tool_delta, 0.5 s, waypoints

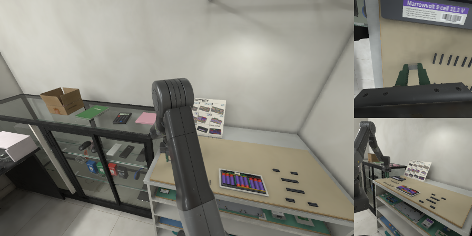R -41 650 614, 0 100 0, 100 0 -1, 21. Base. Camera 1552, 0 50 87, 100 0 0

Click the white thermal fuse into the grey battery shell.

R468659476500499511489 B500500500
